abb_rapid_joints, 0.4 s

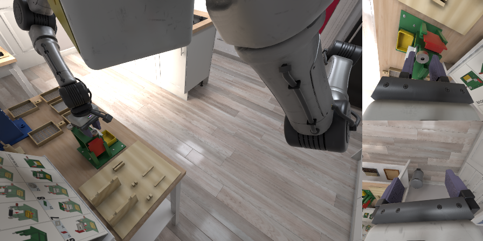R joints 34 20 -29 77 -145 96 -10, 575 -235 314, 3 7 -100, 52 -85 -5, 94. L joints -39 44 -69 114 -26 -64 25, -128 191 170, -1 -1 -100, -87 -49 1, 35. Torso joints 692. Base. Camera -111 -393 721, 41 56 -72, 82 -57 3
T_ROB_R: MoveAbsJ [33.9,20.4,-28.9,76.6,-144.9,96.2,-9.6], vmax, fine, tool0;
T_ROB_R: g_MoveTo 94.0;
T_ROB_L: MoveAbsJ [-39.0,44.0,-69.0,114.2,-25.7,-63.9,24.6], vmax, fine, tool0;
T_ROB_L: g_MoveTo 35.2;
Set_torso [691.7];
Set_base [0.0,0.0,0.0];

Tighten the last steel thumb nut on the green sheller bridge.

T_ROB_R: MoveAbsJ [33.9,20.4,-28.9,76.7,-144.9,96.3,-9.5], vmax, fine, tool0;
T_ROB_L: MoveAbsJ [-50.8,39.1,-53.4,114.4,-26.5,-59.3,67.3], vmax, fine, tool0;
